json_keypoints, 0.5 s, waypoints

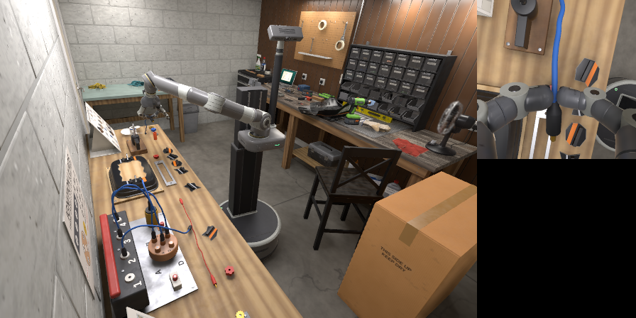R -196 -670 278, -35 -9 -93, -26 97 1, 2, tips 0 -15 158, 30 107 171, 0 10 160, -30 107 170. Base. Camera 1424 -745 867, -79 35 -49, 38 92 5
{"arm": {"points": [-154.3, -659.0, 389.7, -193.5, -680.3, 277.8, -199.3, -658.8, 277.9], "thumb": [0.0, -15.4, 157.6], "index": [30.3, 106.7, 170.5], "middle": [0.0, 10.1, 160.4], "ring": [-30.3, 107.2, 170.0]}, "base": [0.0, 0.0, 0.000]}

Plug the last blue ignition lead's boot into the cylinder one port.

{"arm": {"points": [-140.9, -660.3, 452.5, -193.8, -690.1, 348.5, -200.3, -671.2, 348.3], "thumb": [0.0, -13.1, 156.3], "index": [30.3, 106.4, 170.0], "middle": [0.0, 5.5, 158.0], "ring": [-30.3, 106.0, 170.0]}, "base": [-0.1, 0.0, 0.000]}
